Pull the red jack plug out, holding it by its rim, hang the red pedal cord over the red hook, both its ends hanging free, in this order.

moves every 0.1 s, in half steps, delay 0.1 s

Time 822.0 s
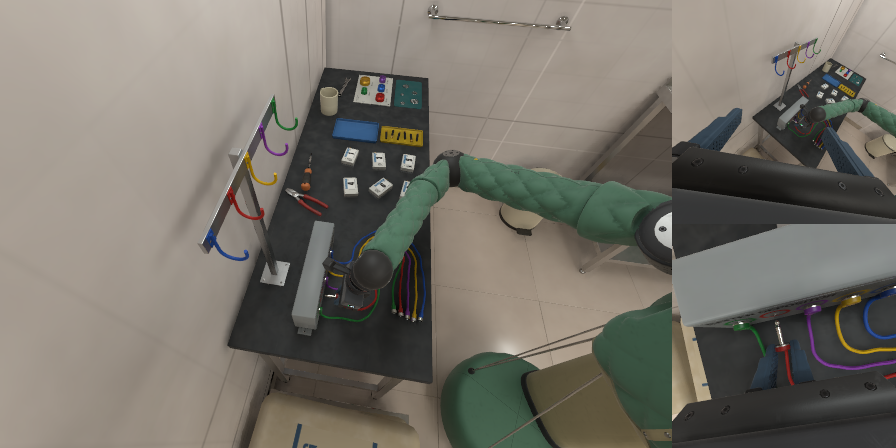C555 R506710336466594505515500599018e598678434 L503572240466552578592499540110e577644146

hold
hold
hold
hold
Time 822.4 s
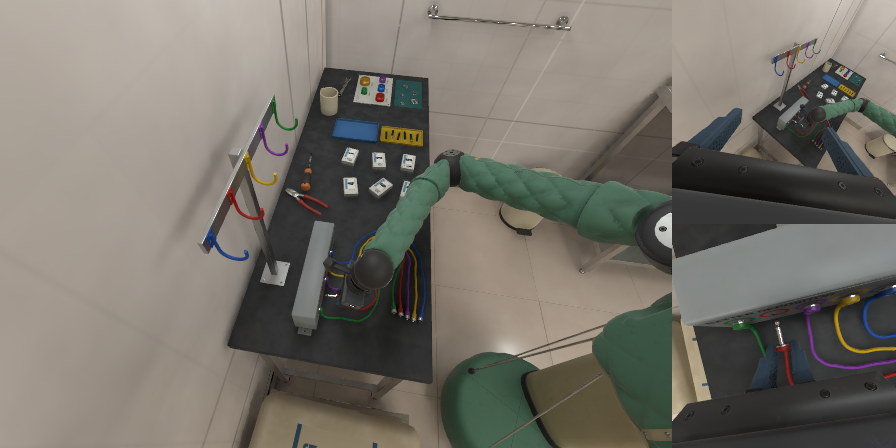C555 R506710336466594505515500599018e598678434 L503572240466552578591500540110e577644146

hold
hold
hold
hold
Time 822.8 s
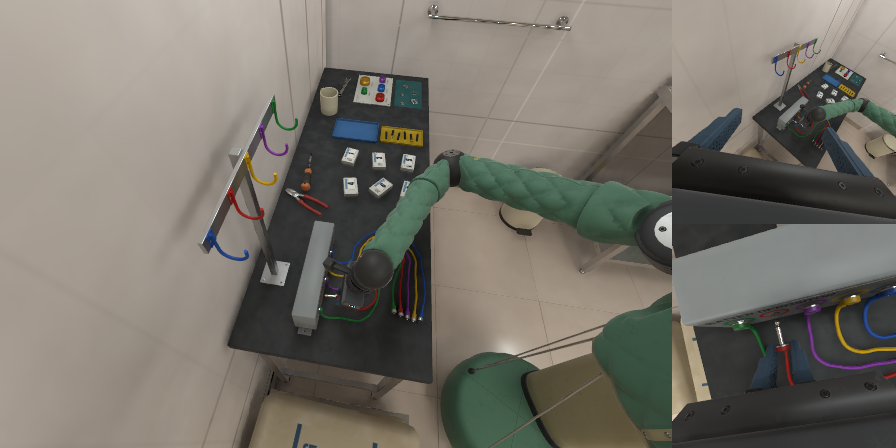C555 R506710336466594505515500599018e598678434 L503572240466552578592499540110e577644146

hold
R510474497
R517448497
R525418500
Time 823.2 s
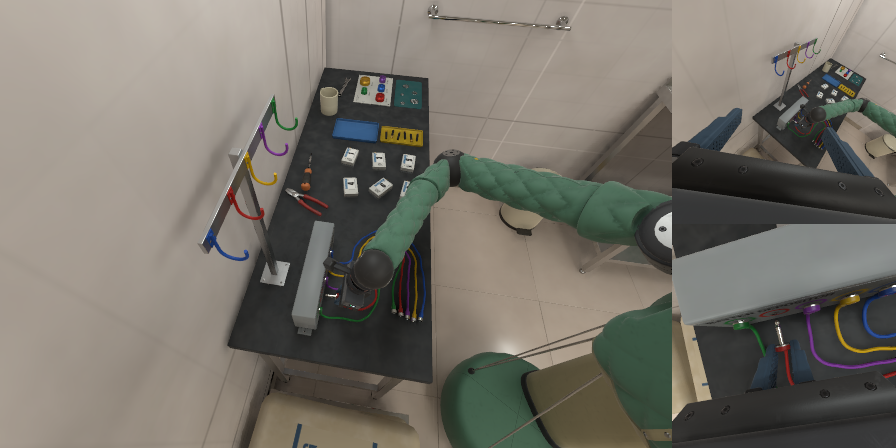C555 R507706335466594505515500599018e597676434 L503572240466552578592499540110e577644146

R529402502
R531390506
R529392511
R528388516
